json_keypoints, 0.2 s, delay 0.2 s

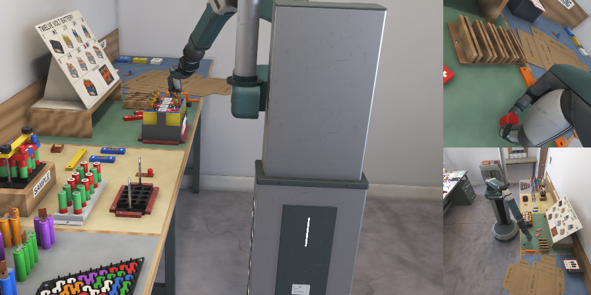R 645 420 860, 0 0 -100, 83 56 0, 6, tips 15 31 124, 16 60 125, 7 44 65. Base. Camera -1255 207 1431, 93 1 -37, 3 -100 4
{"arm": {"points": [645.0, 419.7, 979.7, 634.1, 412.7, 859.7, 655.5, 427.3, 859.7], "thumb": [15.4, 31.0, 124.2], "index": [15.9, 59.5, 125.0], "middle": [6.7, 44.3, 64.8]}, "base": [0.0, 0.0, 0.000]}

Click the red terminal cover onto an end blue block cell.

{"arm": {"points": [603.1, 426.5, 1070.5, 595.4, 420.9, 950.5, 611.4, 432.9, 950.6], "thumb": [17.3, 50.6, 117.2], "index": [18.9, 41.5, 118.0], "middle": [6.6, 44.3, 63.8]}, "base": [-0.1, 0.0, 0.000]}
